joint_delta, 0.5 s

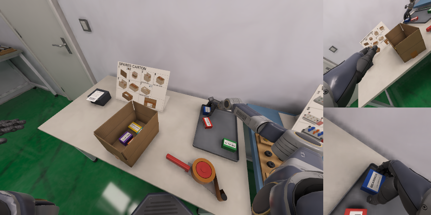R joints 51 67 -94 49 76 -33 21, 656 -377 788, 7 23 -97, 97 -26 0, 75, tips 15 2 124, 21 91 125, 4 91 125, -13 92 122, -27 92 108. L joints 102 58 -32 87 99 -115 -52, 279 501 1062, 21 -15 -97, -79 55 -26, 30, tips 56 -104 74, 27 -144 97, 4 -153 102, -18 -145 97, -40 -123 85. Torso joints 565. Base. Head -3 47. Camera 112 -4 1426, 68 -4 -73, -5 -100 0

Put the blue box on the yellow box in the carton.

R500500500500500500500466t500507500i500490500m500489500r500485500l500487501 Lt499500500i500501501m500500500l500500500 B500500500
